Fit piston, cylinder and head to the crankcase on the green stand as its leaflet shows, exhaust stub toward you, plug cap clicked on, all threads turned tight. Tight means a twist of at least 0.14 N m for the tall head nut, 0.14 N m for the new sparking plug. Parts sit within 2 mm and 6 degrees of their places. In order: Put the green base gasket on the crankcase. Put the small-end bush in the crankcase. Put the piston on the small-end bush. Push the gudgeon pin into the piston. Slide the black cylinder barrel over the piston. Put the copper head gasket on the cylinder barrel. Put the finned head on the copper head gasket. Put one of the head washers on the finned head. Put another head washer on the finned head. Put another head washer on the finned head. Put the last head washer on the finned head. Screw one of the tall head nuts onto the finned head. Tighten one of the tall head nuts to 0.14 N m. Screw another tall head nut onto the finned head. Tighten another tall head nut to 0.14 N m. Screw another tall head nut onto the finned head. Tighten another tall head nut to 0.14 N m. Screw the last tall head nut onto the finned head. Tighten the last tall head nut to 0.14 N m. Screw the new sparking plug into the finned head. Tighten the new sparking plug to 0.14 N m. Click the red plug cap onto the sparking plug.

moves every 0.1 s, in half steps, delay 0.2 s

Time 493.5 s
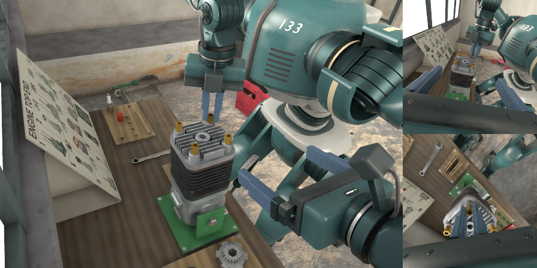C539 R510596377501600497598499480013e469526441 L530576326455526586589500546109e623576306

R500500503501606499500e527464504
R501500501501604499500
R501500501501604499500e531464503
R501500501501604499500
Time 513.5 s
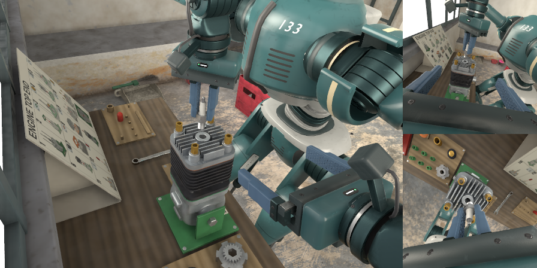C539 R506587366500600499404501528020e468539432 L530576326455526586589500546109e623577306

hold
hold
R499508501
R500516503499500501500
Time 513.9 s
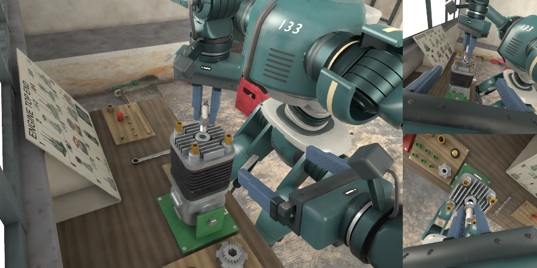C539 R507587365501600498403501526020e468540431 L530576326455526586589500546109e623577306

R499516501
R500512500
R500512500
R501516501
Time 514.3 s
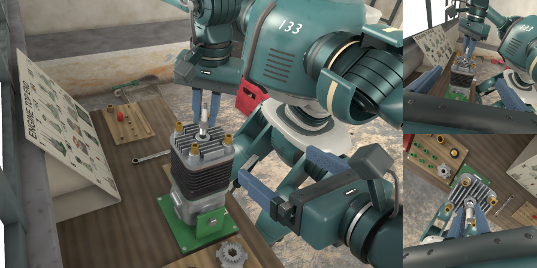C539 R506590365500600498403501526020e467541431 L530576326455526586589500546109e623577306

R500518500
R500518500e500504497
R500512500e501498499
hold
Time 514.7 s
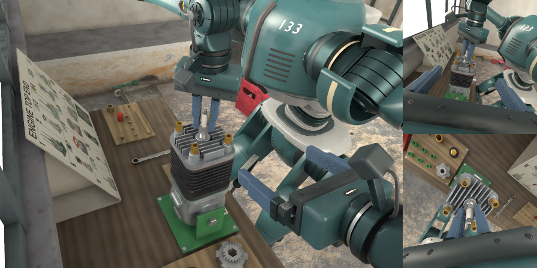C539 R506593366500600498403501526020e467543431 L530576326455526586589500546109e623577306

hold
hold
R501502499500542500500
R500502497500584500500
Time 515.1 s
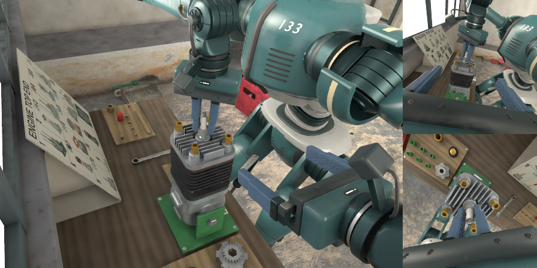C539 R506594366500600498403501526020e467542431 L530576326455526586589500546109e623577306

R500502497500600500500e507480501
R499502499499602499500
R499502499499602499500e507476504
R499502499499602499500
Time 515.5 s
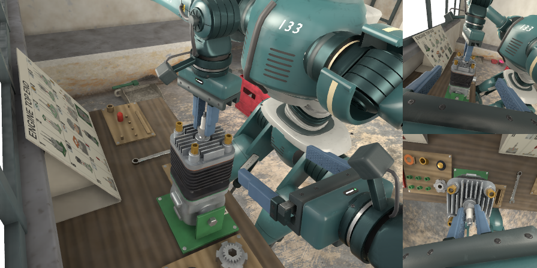C539 R506594366500600498435501576020e468540431 L530576326455526586589500546109e623577306

R499502499499600499500e510476504
R497502500499602499500
R497502500499600499500e510476504
R497502500499600499500
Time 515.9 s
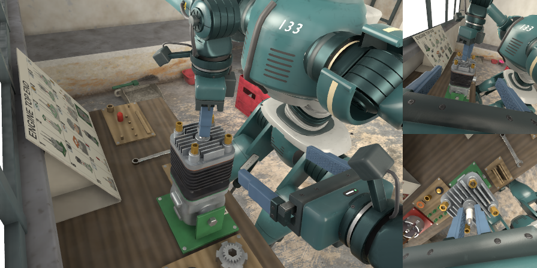C539 R507594365499600498506502600020e470534432 L530576326455526586589500546109e623577306

R499502501499602499500e513472507
R499502501499602499500
R497502503499600499500e517470506
R497502503500600497500
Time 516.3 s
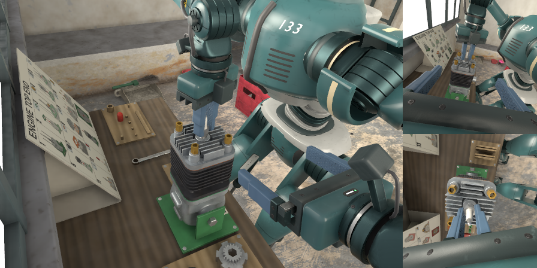C539 R506594365500600498574502567020e472529433 L530576326455526586589500546109e623577306

R499502504501600499500e520470503
R500502503501602499500
R500502503501602499500e525468503
R500502503500602497500
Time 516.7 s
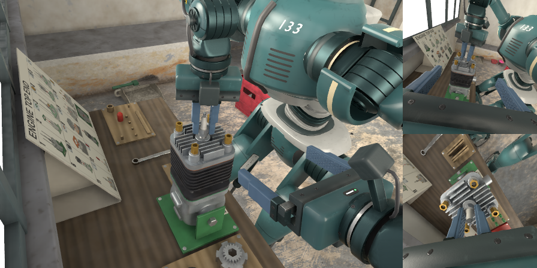C539 R506594365500600498600500497020e477522433 L530576326455526586589500546109e623577306

R501502504500600497500e528470503
R501502504501600499500
R503502503501602499500
R503502503500602497500e517486500
